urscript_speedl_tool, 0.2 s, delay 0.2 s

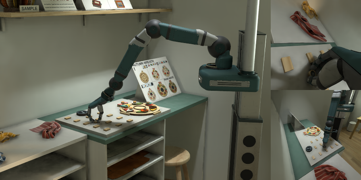R -217 642 1927, 0 100 0, -99 0 13, 15, tips 16 32 124, 24 62 125, 7 62 125. Base. Camera 676, 0 24 97, 100 0 0

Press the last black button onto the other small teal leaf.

speedl(in_tool([0.000, 0.001, -0.049, 0.00, 0.00, 0.00]), a=5)
rq_move(254)
set_thumb([0.000, 0.000, 0.000])
set_index([-0.004, -0.006, -0.002])
set_middle([0.000, 0.000, 0.000])
set_base([0.000, 0.000, 0.00])
